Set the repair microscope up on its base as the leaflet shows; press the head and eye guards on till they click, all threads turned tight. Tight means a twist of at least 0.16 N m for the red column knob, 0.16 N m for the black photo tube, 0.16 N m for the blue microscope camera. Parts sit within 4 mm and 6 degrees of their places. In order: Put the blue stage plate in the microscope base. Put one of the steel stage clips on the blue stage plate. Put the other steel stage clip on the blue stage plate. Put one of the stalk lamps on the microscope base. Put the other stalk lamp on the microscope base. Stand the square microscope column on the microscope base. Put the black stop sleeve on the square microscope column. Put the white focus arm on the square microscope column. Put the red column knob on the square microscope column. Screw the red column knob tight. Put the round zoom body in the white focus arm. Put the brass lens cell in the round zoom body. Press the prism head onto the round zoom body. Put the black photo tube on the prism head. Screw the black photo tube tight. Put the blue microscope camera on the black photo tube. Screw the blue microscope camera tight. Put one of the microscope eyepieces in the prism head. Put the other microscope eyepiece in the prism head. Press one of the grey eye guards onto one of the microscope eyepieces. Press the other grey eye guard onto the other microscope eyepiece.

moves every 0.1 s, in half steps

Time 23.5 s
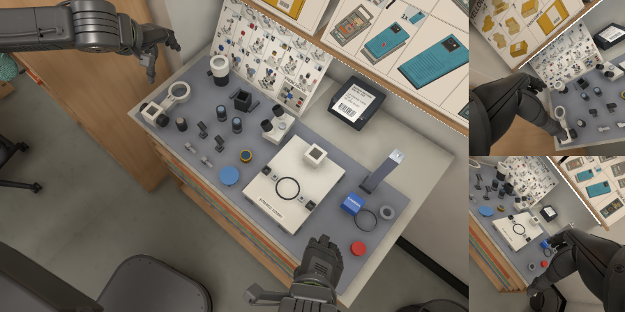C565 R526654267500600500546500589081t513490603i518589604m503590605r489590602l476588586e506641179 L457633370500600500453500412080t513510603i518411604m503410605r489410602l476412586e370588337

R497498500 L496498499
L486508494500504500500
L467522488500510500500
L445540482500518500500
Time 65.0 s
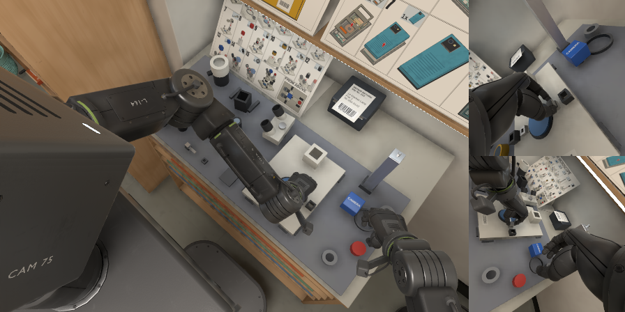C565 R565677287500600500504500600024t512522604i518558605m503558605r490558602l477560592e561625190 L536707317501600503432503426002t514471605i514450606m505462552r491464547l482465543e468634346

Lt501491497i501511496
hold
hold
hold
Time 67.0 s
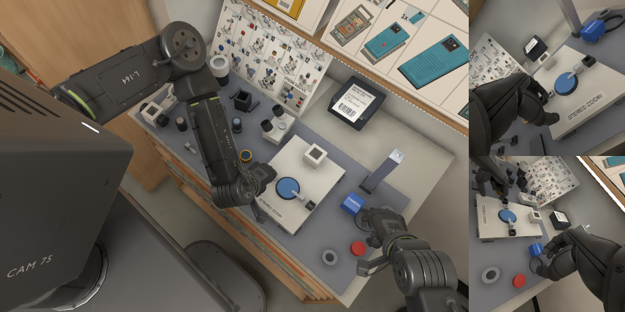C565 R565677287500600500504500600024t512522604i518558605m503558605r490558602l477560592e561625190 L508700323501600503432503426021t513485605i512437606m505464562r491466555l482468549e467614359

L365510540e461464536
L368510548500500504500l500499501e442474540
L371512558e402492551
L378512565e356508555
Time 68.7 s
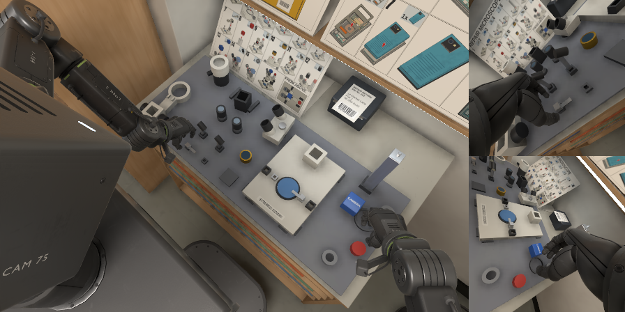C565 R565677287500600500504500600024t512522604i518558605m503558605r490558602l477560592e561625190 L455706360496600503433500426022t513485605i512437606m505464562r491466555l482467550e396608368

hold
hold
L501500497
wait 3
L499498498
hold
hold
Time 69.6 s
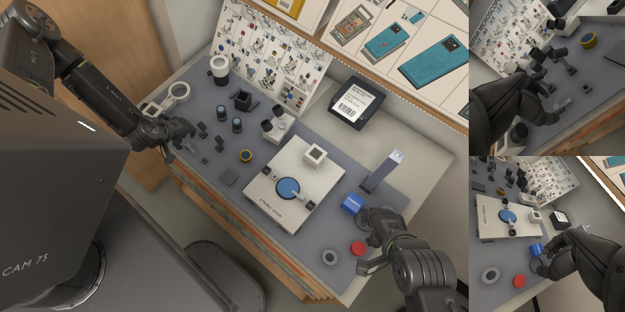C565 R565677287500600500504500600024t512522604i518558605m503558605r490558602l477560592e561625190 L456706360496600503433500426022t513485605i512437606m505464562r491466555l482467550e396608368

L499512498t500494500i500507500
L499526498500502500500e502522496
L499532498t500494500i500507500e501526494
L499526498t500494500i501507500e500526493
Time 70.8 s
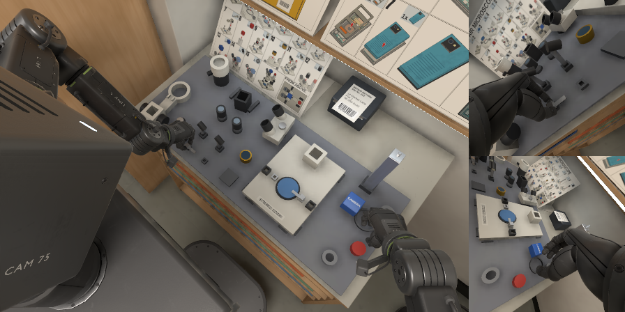C565 R565677287500600500504500600024t512522604i518558605m503558605r490558602l477560592e561625190 L456712360496600503432500427002t513473605i514452606m505464562r491466555l482467550e397613367

Li501509496l501500498
Lt501489497i501509496m500500497r500500498l501500498
Li501509496r500500498
Li501509496m500500497r500500498l500500498
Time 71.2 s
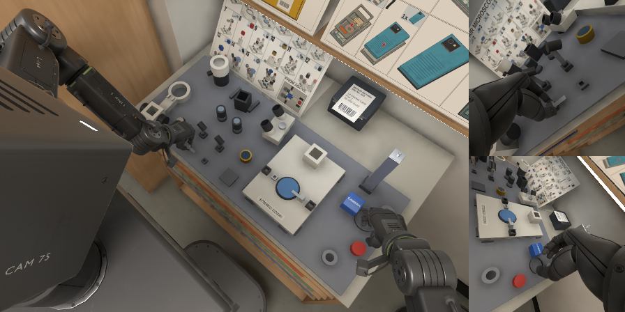C565 R565677287500600500504500600024t512522604i518558605m503558605r490558602l477560592e561625190 L456712360497600504432500426002t513474605i513453606m506464557r491466551l483467547e397613367

L498496497i501508496m500500497r500500498l500500498
L498490497
L498484497i502509496m500500498r500499498l500500498e482496494
R499498498 L499476498e476494491
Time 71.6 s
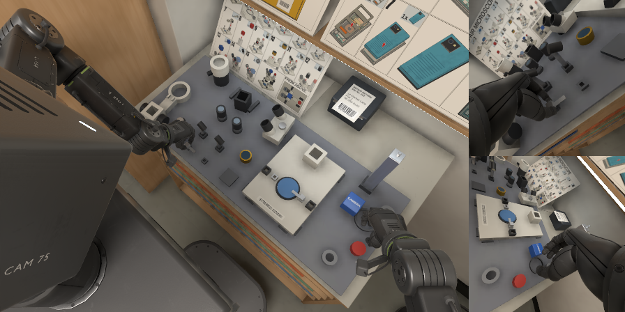C565 R565677287500600500504500600024t512522604i518558605m503558605r490558602l477560592e561625190 L456710360496600503432500426002t513473605i513452606m506464555r492466549l482467545e395612367

L504472491e480498491
L519468477m500499499r500499498l500499499e490502495
L538468455497500499500
L558472434
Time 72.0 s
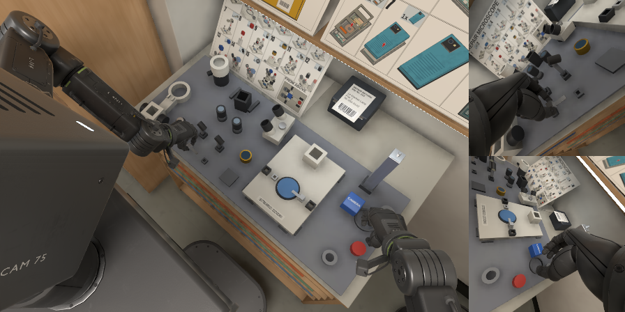C565 R565677287500600500504500600024t512522604i518558605m503558605r490558602l477560592e561625190 L458706356496600503432500426003t512473605i514452606m506463554r492465548l482466544e394613366

L576478418497500499500
L593482410496500498500e603554515
L607484414494500499500e619554511
L618484425e630550505
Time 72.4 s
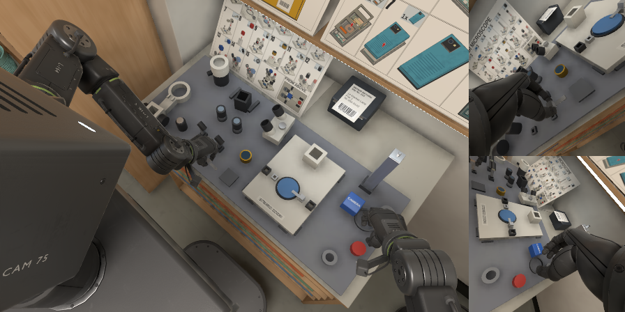C565 R565677287500600500504500600024t512522604i518558605m503558605r490558602l477560592e561625190 L476702341497600500432498426003t512473605i514452606m506463554r492464547l482466543e409621368

L627484443494500499500e638534500
L632484459e638520495
L636484473496500498500e629510489
L637486482496500498500e618508482
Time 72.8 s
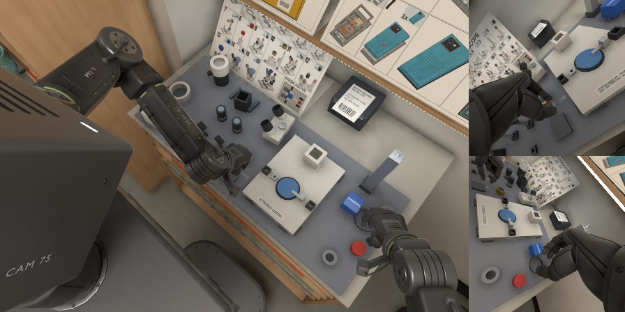C565 R565677287500600500504500600024t512522604i518558605m503558605r490558602l477560592e561625190 L498700334497600498432497426003t512473605i514452606m506463554r492464547l482466543e431626367

L626492488e603506477
L611498493496500498500t502490497m500499499r500499499l500499499
L584508495497500499500
L555518497
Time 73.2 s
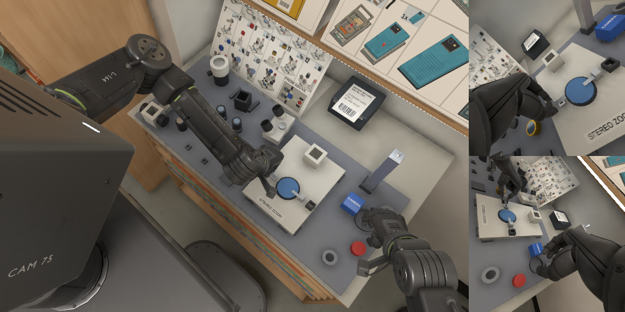C565 R565677287500600500504500600024t512522604i518558605m503558605r490558602l477560592e561625190 L516700332497600496433495426003t513472605i514451606m506462553r492464547l481465543e447627363

L527522498
hold
hold
L498500501
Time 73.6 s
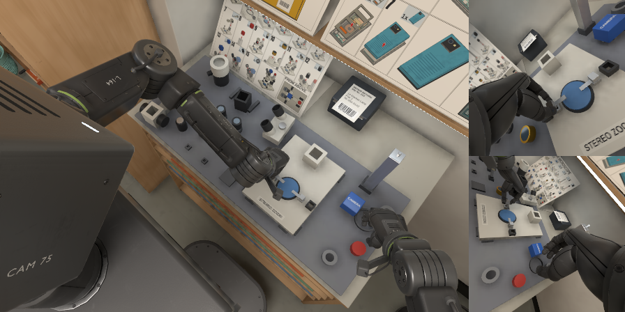C565 R565677287500600500504500600024t512522604i518558605m503558605r490558602l477560592e561625190 L519703332497600496433495426003t513472605i514451606m506462553r492464546l481465542e450629361

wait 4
L497498502
hold
hold
hold
L497500499
hold
hold
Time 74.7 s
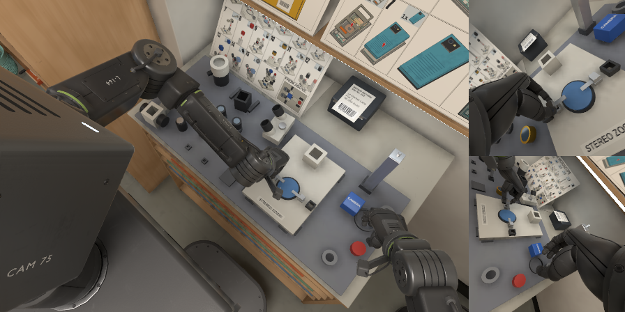C565 R565677287500600500504500600024t512522604i518558605m503558605r490558602l477560592e561625190 L519703332497600496433495426003t513472605i514451606m506462553r492464546l481465542e450629361

hold
L497500499497496502500
L497502499493494504500
L498504501
L498506501
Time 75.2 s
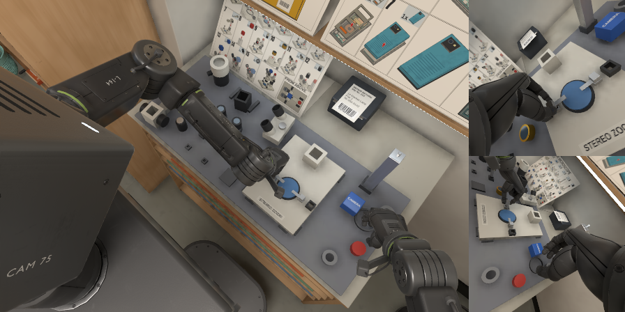C565 R565677287500600500504500600024t512522604i518558605m503558605r490558602l477560592e561625190 L519703332496600493434492425003t513472605i514451606m506462553r492464546l481465542e450629361

L497508499
L497506499
L497506499
L497504499
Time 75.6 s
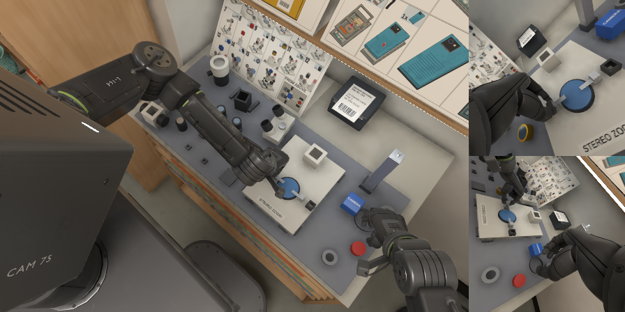C565 R565677287500600500504500600024t512522604i518558605m503558605r490558602l477560592e561625190 L519704332496600493435492425003t513472605i514451606m506462553r492464546l481465542e450630361

Lt503490497
hold
hold
L497500499
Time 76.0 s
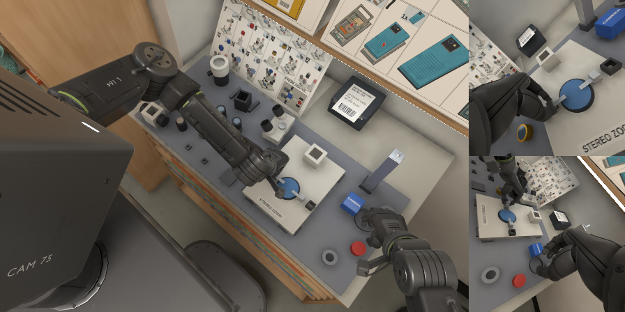C565 R565677287500600500504500600024t512522604i518558605m503558605r490558602l477560592e561625190 L519705332496600493435492425003t514472605i514451606m506462553r492464546l481465542e450630361

L497504499
L497510499501500502500
L497512499
L498510501
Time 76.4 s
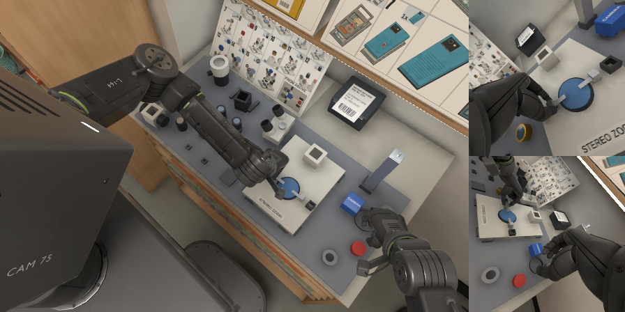C565 R565677287500600500504500600024t512522604i518558605m503558605r490558602l477560592e561625190 L519706332495600493435492425003t514472605i514451606m506462553r492464546l481465542e450630360

hold
L497502499
hold
hold
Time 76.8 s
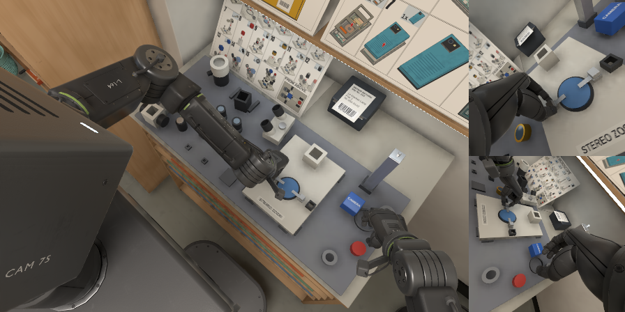C565 R565677287500600500504500600024t512522604i518558605m503558605r490558602l477560592e561625190 L519707332495600493435492425003t514472605i514451606m506462553r492464546l481465542e450631360

Lt501491497i501511496
L497498499
hold
hold
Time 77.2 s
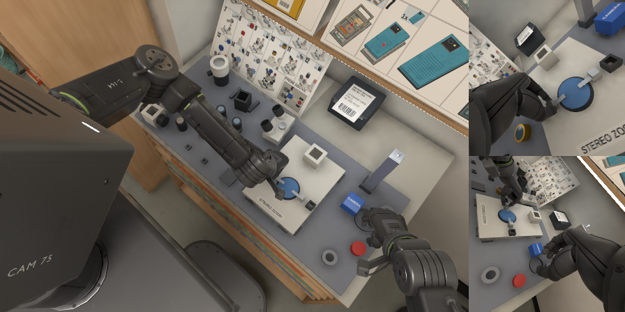C565 R565677287500600500504500600024t512522604i518558605m503558605r490558602l477560592e561625190 L519707332495600493435492425003t514472604i513451606m506462553r492464546l481465542e450631360

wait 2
L497500499
Lt501492498i502510497
Lt500496499i500504499
Lt500501500i500499500
Lt500501500
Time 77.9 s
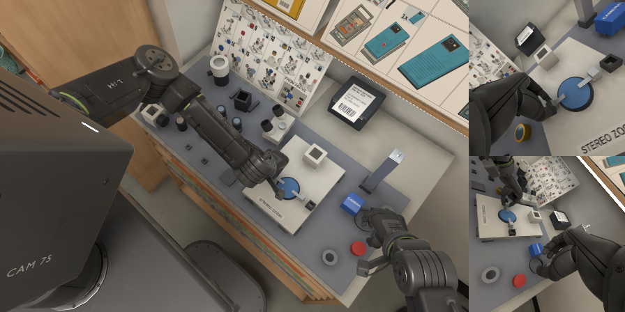C565 R565677287500600500504500600024t512522604i518558605m503558605r490558602l477560592e561625190 L519707332495600493435492425004t513473605i513451606m506462553r492464546l481465542e450631360

Lt500502500i500499500
Lt501502500i500498500
L498496501t500504500i499496500
L498484501t499504500i499493499m500502503r500501504l500501503
L499470503t499502500i499495499m500503505r500501503
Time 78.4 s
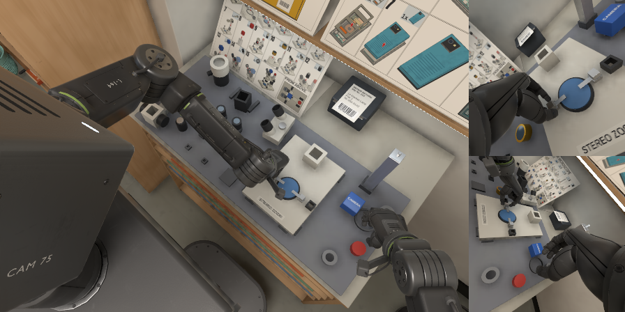C565 R565677287500600500504500600024t512522604i518558605m503558605r490558602l477560592e561625190 L519706333495600493435492425011t513478605i512445606m506463554r492464548l481466544e450631360

L499458503m500501504r500502506l501502505
L499452503m500500503r500501502l501501502
L498460501i501501500m500500502r500502503l501502503
Lr500501503
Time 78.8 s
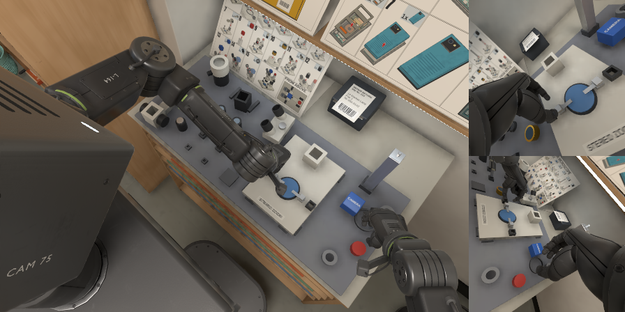C565 R565677287500600500504500600024t512522604i518558605m503558605r490558602l477560592e561625190 L520699333495600493435492425011t513478605i513443605m506464558r492466552l482468547e449628362

Li500501500m500500502r500500504
Lr500500502l500500501
Lm500500502r500500501
hold
Lm500500502l500499501
Lt500505501i501494502m499500507
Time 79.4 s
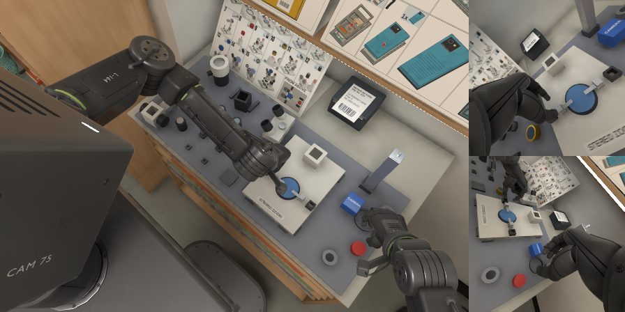C565 R565677287500600500504500600024t512522604i518558605m503558605r490558602l477560592e561625190 L520698333495600493435492425011t513478605i512444605m506464561r492467555l482468549e449627362

Lt499516502i501484502m498493524
Lt500526500i503475500m498475538
Lt500528498i506474498m499456537
Li505482497m500457521
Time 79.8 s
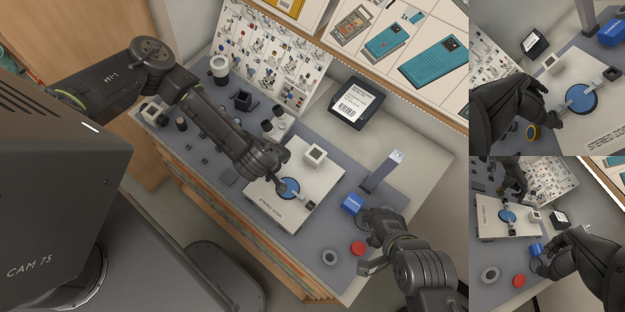C565 R565677287500600500504500600024t512522604i518558605m503558605r490558602l477560592e561625190 L520698333495600493435492425056t513500606i515420606m503444599r492467555l482467550e449627362

Li505491498m502467506
Li502497499
Lm501492500
hold
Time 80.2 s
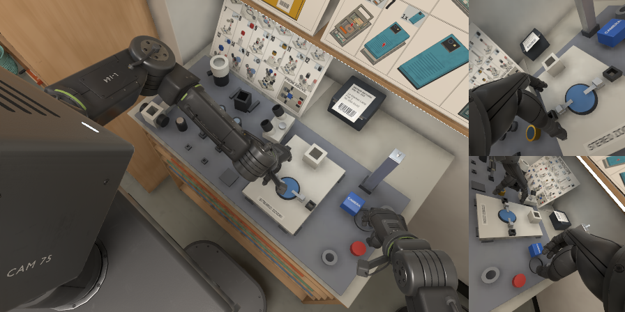C565 R565677287500600500504500600024t512522604i518558605m503558605r490558602l477560592e561625190 L520698333495600493435492425080t513510603i520412605m505412605r492467555l482467550e449627362

hold
L498498501
hold
L493498504498514501500t500490501i500505500m500506500
L483496510494538506500t500484501i500510500m500512500e479468522
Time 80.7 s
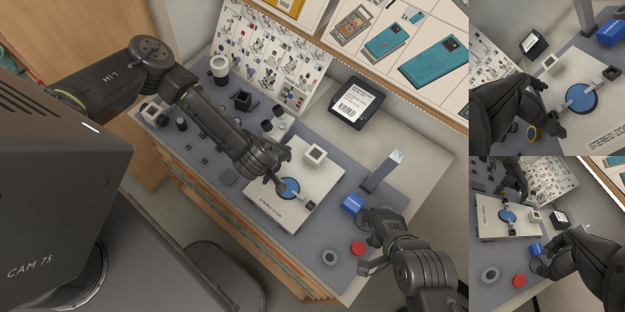C565 R565677287500600500504500600024t512522604i518558605m503558605r490558602l477560592e561625190 L519698333494600493432491428078t513505604i519417606m505413605r492467555l482467550e449627363

L474494516492560510500t500485501i500510500m500512500e469450533
L469492519489570513500t500488500m500512500
L468492520491574515500t500494500i501506499m500512500
L468492520492576514500t500493500i501510500m500511500
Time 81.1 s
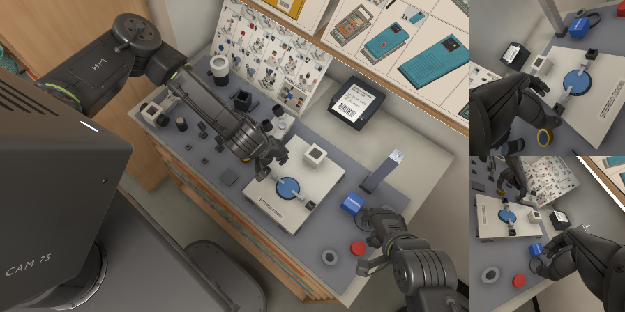C565 R565677287500600500504500600024t512522604i518558605m503558605r490558602l477560592e561625190 L515698336484598493412483456053t513492604i520426606m505427605r492467555l482467550e444618368

L468492520494578513500t500494500i500501500m500501500e486438523
L468492520496578512500t500489499i499502500m500501499r500500498l500500498e497434518
L467492518497578511500t500499500i500503500m500503500r500499500l501500500e508432514
L467490518499578510500t500499500i500504500m500504500e512438509
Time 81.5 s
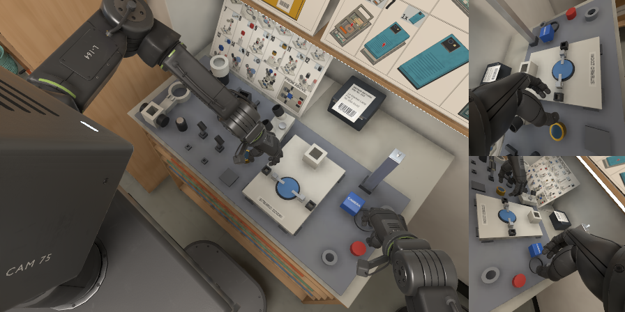C565 R565677287500600500504500600024t512522604i518558605m503558605r490558602l477560592e561625190 L509697339475597500403475499039t513483604i520431606m505431605r492466554l482467549e442608371

L467490518501578509500t500504500i500501499m500501500r500500501l500500501e500458507
L465492519501578506500t500502500i500502500m500501500e485478507
L465492519500578504500i500501500e480492505
L464492517499578503500e480494505
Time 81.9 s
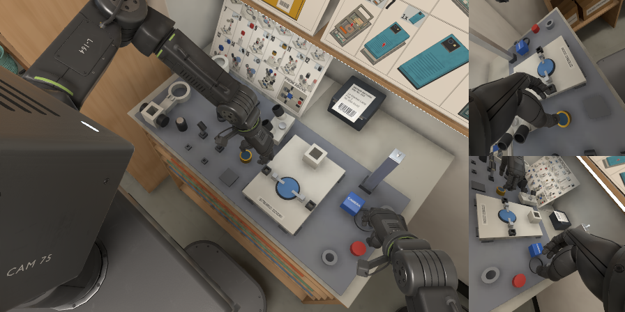C565 R565677287500600500504500600024t512522604i518558605m503558605r490558602l477560592e561625190 L503695344474596514417471547040t513487604i520434605m505434605r492466555l482467550e441603373

L463492516500580500500
L462494519499580498500
L462494519496580498500
L462494519493578497500
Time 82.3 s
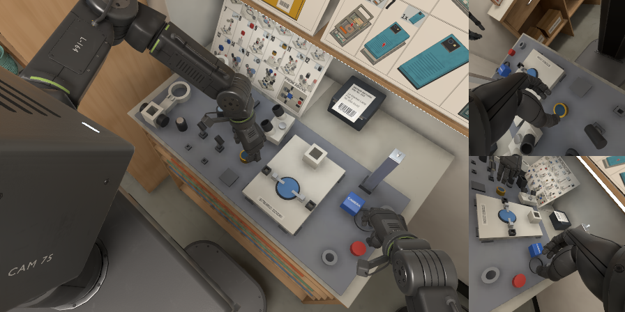C565 R565677287500600500504500600024t512522604i518558605m503558605r490558602l477560592e561625190 L497694347484596523446472580040t513487604i520434605m505434605r492466555l482467550e436602374

L462492519492578495500
L461492521491578496500e479510501
L463492520488578496500e488508500
L463494520485578498500e494510499
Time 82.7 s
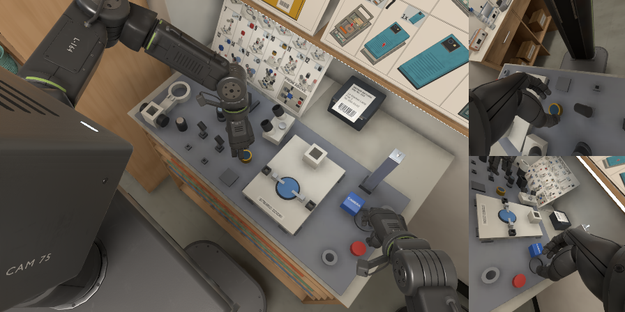C565 R565677287500600500504500600024t512522604i518558605m503558605r490558602l477560592e561625190 L491693351497598522487478597040t513487604i520434605m505434605r492466555l482467550e432604374

L463494520484578500500e503510498
L464494522482578502500e508508498
L466494521482576504500e524502497
L466492521481576507500e533500496
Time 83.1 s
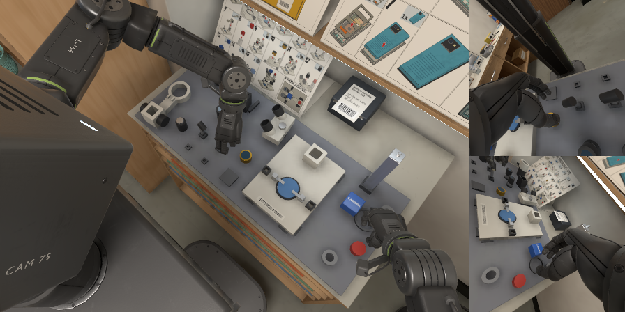C565 R565677287500600500504500600024t512522604i518558605m503558605r490558602l477560592e561625190 L486692354503599511531489594040t513487604i520434605m505434605r492466555l482467550e433605374

L469492522482574509500e542492496
L469494522483572510500e548482494
L475494517487558510500e548480494
L485496509494536506500e535484495
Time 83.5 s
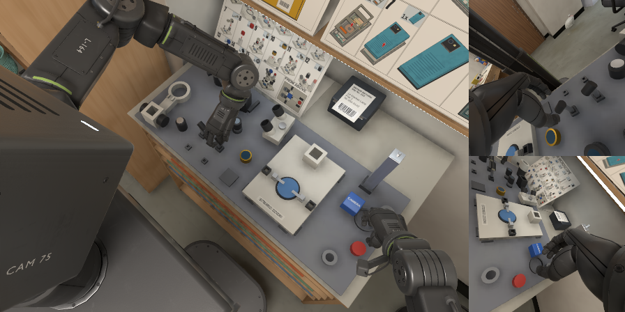C565 R565677287500600500504500600024t512522604i518558605m503558605r490558602l477560592e561625190 L481691357501600501562499578040t513487604i520434605m505434605r492466555l482467550e439603373

hold
L496500500501506502500
hold
hold
hold
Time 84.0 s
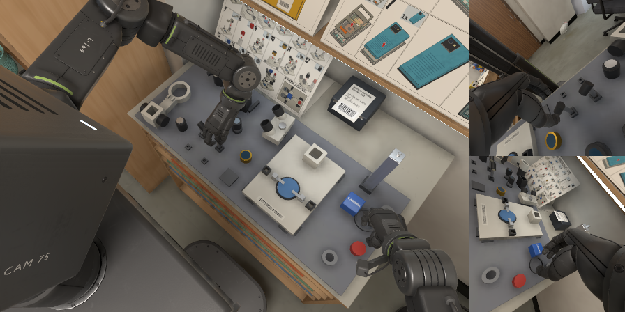C565 R565677287500600500504500600024t512522604i518558605m503558605r490558602l477560592e561625190 L481691357500600500568500573040t513487604i520434605m505434605r492466555l482467550e442602373

hold
hold
L497518499t500495500i500505500m500505500
L497536499
L497546499i500505500m500505500
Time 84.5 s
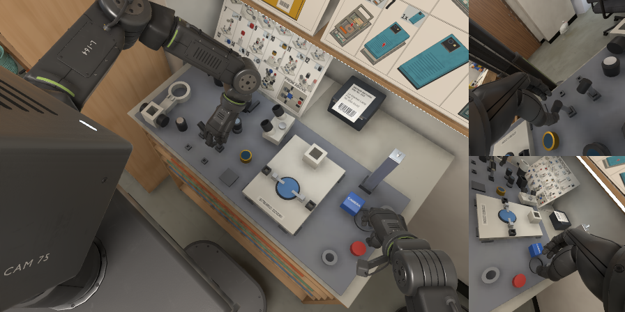C565 R565677287500600500504500600024t512522604i518558605m503558605r490558602l477560592e561625190 L481695357499600500568500573032t513483604i520438605m505438605r492466555l482467550e442604372

L497540499t500496500i500506500m500505500
L497526499t500496500i500506500m500505500
L497512499502498499500i500506500m500505500
Lt500496500i500506500m500505500
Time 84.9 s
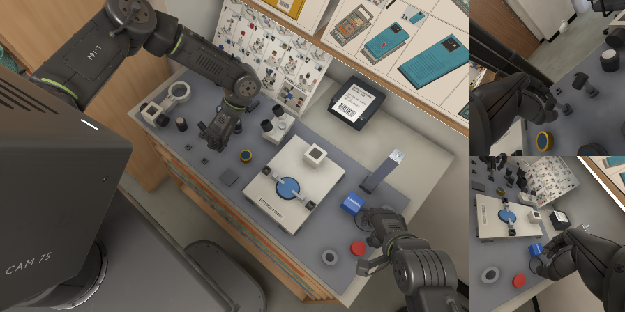C565 R565677287500600500504500600024t512522604i518558605m503558605r490558602l477560592e561625190 L481699358499600500568500574022t513479604i520445606m505444605r492466555l482467550e444608371

Lt500496500i500506500m500505500
Lt500496500i500506500m500505500
Lt500496500i500506500m500505500
Lt500501500m500505500
